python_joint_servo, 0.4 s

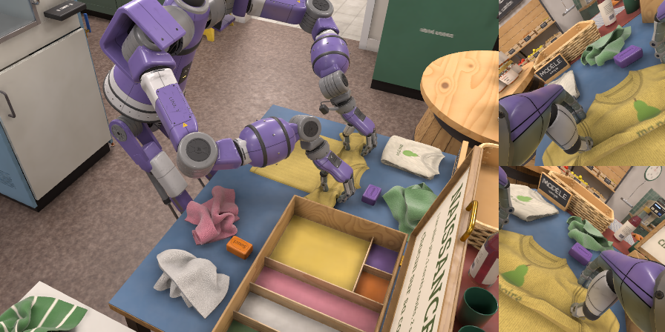R joints 78 32 -65 94 26 -72 58, 585 -100 815, 0 0 -100, 100 0 0, 35, tips 15 21 124, 21 72 125, 4 71 125, -12 70 122. L joints 103 35 -101 94 38 -59 79, 585 106 815, 0 0 -100, -100 0 0, 34, tips 15 -22 124, 21 -71 125, 4 -70 125, -12 -70 122. Torso joints 416. Base. Camera 765 -1006 1699, -33 67 -66, 89 45 0
right.servo_j([1.353, 0.552, -1.132, 1.640, 0.462, -1.258, 1.009])
right.gripper.move(0.035)
right.move_thumb(0.015, 0.021, 0.124)
right.move_index(0.021, 0.072, 0.125)
right.move_middle(0.004, 0.071, 0.125)
right.move_ring(-0.012, 0.070, 0.122)
left.servo_j([1.804, 0.612, -1.771, 1.643, 0.667, -1.028, 1.379])
left.gripper.move(0.034)
left.move_thumb(0.015, -0.022, 0.124)
left.move_index(0.021, -0.071, 0.125)
left.move_middle(0.004, -0.070, 0.125)
left.move_ring(-0.012, -0.070, 0.122)
torso.move(0.416)
base.move(0.000, 0.000, 0.000)

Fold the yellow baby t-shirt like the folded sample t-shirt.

right.servo_j([1.348, 0.552, -1.135, 1.642, 0.455, -1.256, 1.013])
right.gripper.move(0.000)
right.move_thumb(0.017, 0.048, 0.119)
right.move_index(0.021, 0.058, 0.122)
right.move_middle(0.004, 0.061, 0.123)
right.move_ring(-0.012, 0.063, 0.122)
left.servo_j([1.800, 0.611, -1.773, 1.640, 0.661, -1.026, 1.382])
left.gripper.move(0.000)
left.move_thumb(0.017, -0.045, 0.119)
left.move_index(0.021, -0.057, 0.123)
left.move_middle(0.004, -0.062, 0.123)
left.move_ring(-0.012, -0.063, 0.122)
